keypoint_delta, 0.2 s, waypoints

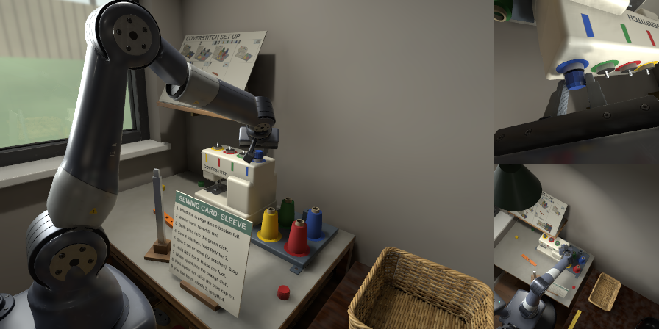R 46 256 848, 5 66 75, -100 1 6, 29. Base. Camera 520, 1 33 94, 100 -4 0

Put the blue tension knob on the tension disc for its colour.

R500500500514501500484501501 B500500500
